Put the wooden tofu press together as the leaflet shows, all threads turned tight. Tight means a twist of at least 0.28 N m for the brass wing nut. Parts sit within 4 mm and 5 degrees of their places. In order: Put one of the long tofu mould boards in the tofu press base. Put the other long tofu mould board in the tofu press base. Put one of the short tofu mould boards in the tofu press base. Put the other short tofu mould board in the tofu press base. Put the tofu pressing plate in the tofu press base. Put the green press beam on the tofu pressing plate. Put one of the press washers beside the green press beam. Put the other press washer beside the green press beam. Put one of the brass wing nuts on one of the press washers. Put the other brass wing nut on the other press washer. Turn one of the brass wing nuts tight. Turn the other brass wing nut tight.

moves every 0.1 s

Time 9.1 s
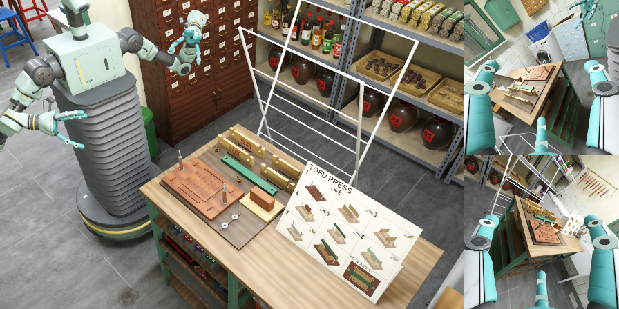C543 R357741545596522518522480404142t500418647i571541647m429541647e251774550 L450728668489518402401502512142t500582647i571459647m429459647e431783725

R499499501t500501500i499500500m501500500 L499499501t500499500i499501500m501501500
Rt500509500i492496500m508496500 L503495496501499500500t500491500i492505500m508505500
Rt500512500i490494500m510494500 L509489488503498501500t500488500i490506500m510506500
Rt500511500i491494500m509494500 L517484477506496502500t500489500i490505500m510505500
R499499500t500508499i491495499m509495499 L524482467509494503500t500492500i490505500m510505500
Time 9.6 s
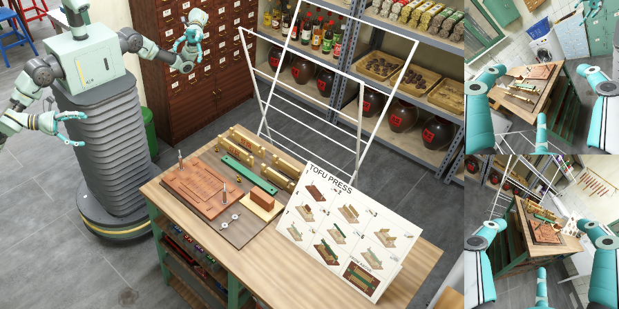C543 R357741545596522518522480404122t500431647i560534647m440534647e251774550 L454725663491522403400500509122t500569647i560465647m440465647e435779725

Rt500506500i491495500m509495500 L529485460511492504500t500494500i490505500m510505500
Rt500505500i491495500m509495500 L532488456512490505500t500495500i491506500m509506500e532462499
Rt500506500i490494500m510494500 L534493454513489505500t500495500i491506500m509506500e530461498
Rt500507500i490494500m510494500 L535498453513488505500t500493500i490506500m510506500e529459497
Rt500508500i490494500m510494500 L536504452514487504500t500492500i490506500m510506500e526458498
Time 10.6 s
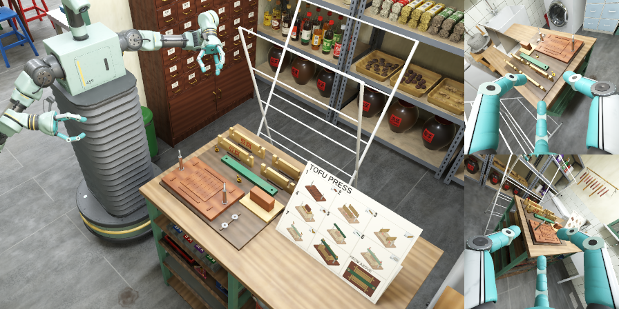C543 R357741545596522517522480404061t500454647i530517647m470517647e250774550 L484729626515556419404488475061t500546647i530483647m470483647e458745723

Rt500512500i495497500m505497500 L530524459511486503500t500488500i495503500m505503500e522488460
Rt500512500i496497500m504497500 L530527458511486503500t500487500i496502500m504502500e521498453
Rt500512500 L529530458511486503500t500490500e519501449
Rt500508497i487493495m513493495 L528533459511486503500t500491497i487507495m513507495e516504447
Rt500503500i499500500m501500500 L527535461511486502500t500496500i499501500m501501500e513505447
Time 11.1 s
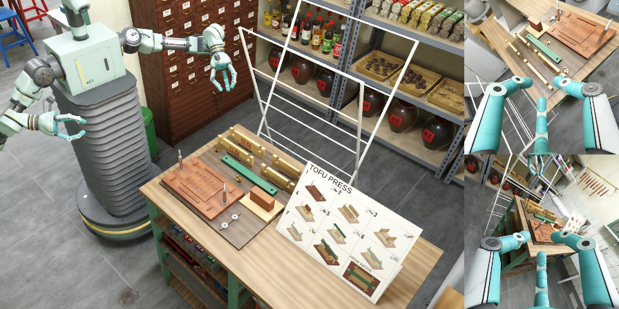C543 R357741545596522518522480404039t500470646i523513646m477513646e250774550 L496741611525568432411489456039t500530646i522487646m478487646e466743705

Rt500502500 L526538463511486502500t500491497i491505496m509505496
Ri505503502m495503502 L525542465510486501500t500500501i505497502m495497502
L523545468510487501500t500501501e505502460
L520548471509488501500e504498468
L518550475508488501500e503496473
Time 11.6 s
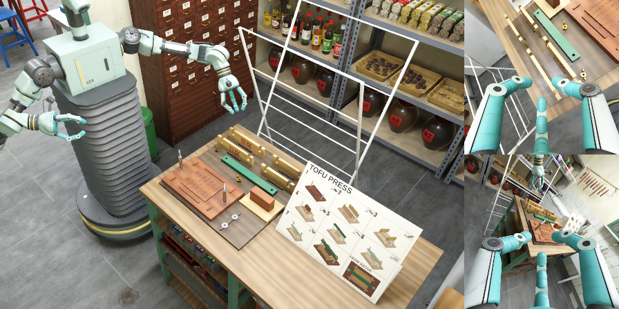C543 R357741544596522518522480404039t500472646i524514647m476514647e250774550 L508761595535579450422495437038t500528647i523486647m477486647e469744687

L515550480507489500500e501500476
L513549483506491500500e499506476
L511543487504493500500i501500500e499506480
L509537490503495500500e498507484
L506524494
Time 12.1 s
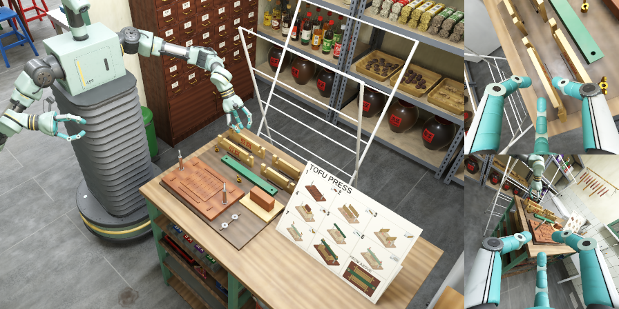C543 R357741544596522518522480404039t500472646i524514647m476514647e250774551 L513781589540583461430500429039t500528647i524486647m476486647e470745679

L503512497
hold
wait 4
R499498501 L499498501
L498497501
hold
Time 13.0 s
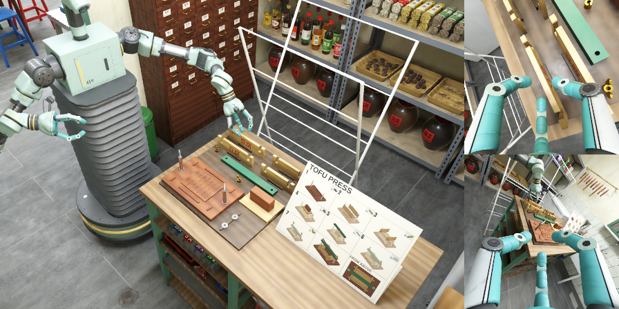C543 R357740545596522518522480404039t500472646i524514647m476514647e250774551 L514783589540583461430500428039t500528647i524486647m476486647e469746678

R499498502
hold
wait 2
L504507498t500499500i499500500m501501500
L508515495t500495499i494503498m505503498
L510521492t500496500i497502500m503502500
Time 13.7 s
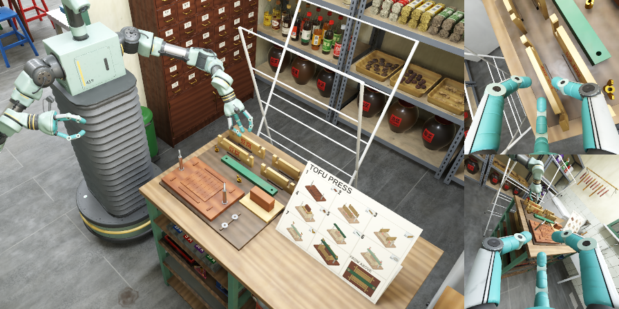C543 R357740545596522518522480404039t500472646i524514647m476514647e250774551 L515784588540583461430500428036t500526647i523487646m478487646e469747677

L510521491t500495500i496502500m504502500
L508517492t500496501i497502501
L506514494t500499500i499501500m501501500
L504508497t500494498i493504497m507504497
Lt500497499i497502499m502501499
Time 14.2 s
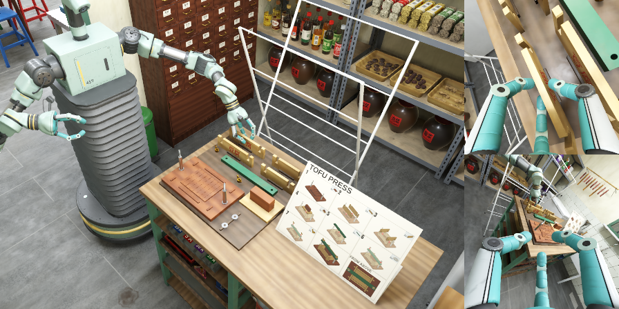C543 R357740545596522518522480404039t500472646i524514647m476514647e250774551 L518792585540583461430500428025t500521646i518490646m482490646e468750673

Lt500493498i492505497m508504497
Lt500490496i488507494m512507495
Lt500488494i486508492m514508492
Lt500487494i489508493m510508494
Lt500487494i494508496m505507496
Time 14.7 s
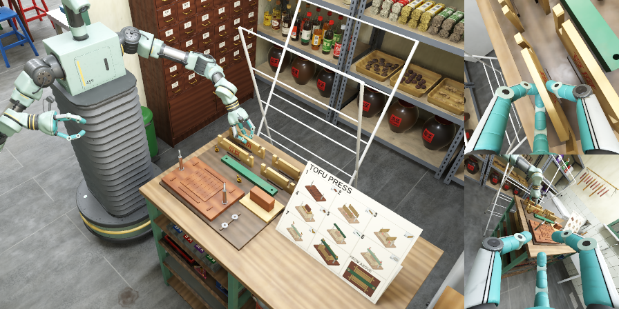C543 R357740545596522518522480404039t500472646i524514647m476514647e250774551 L519792585540583461430500428008t500516645i507493642m493493642e468750672

L499497501t500487494i496508497m503507497
L499493501m503508497
L499487501i497509497
L499476501
L500466501t500486493i497510496m503509497
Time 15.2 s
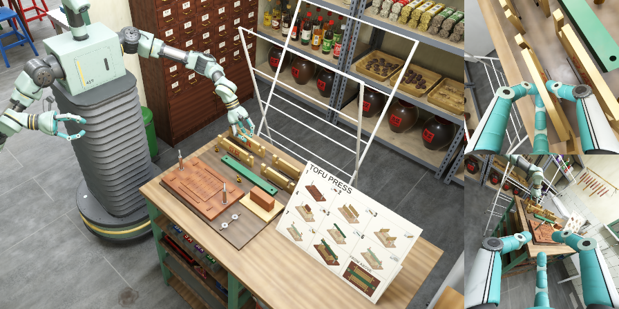C543 R357740545596522518522480404039t500472646i524514647m476514647e250774551 L519790584540583461430500428008t500516645i507493643m493493642e468749672

L500458501t500488494i492507494m507507495
L499457501
L499468501
L499482501
hold
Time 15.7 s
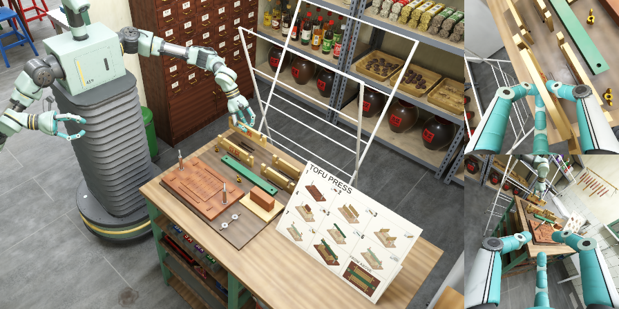C543 R357740545596522518522480404039t500472646i524514647m476514647e250774551 L519776585540583461430500428008t500516645i506493642m493493642e470741672

Li494507495
hold
hold
L491488490e502487490
L483478478e502479480
L471469461e500473467
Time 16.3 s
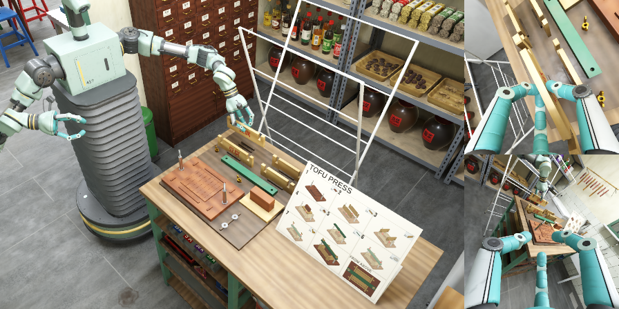C543 R357740545596522518522480404039t500472646i524514647m476514647e250774551 L517773582540583461430500428008t500516645i506493642m493493642e471738670

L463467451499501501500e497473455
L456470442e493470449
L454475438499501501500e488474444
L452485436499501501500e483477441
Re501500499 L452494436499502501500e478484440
